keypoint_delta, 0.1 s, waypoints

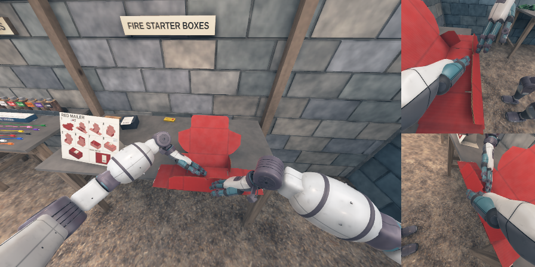R 144 603 265, 8 95 -29, -66 27 70, 36, tips 73 128 92, 38 177 119, 8 190 125. L -96 653 419, -4 85 -52, -95 -19 -24, 36, tips 72 -128 92, 38 -178 120, 6 -191 123. Base. Camera 1456, 0 62 79, 100 0 0

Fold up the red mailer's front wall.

R493510540511484477511498483t500501500i500500500m496503495 L505523505492485490462491484t502500500m473533524 B500500500
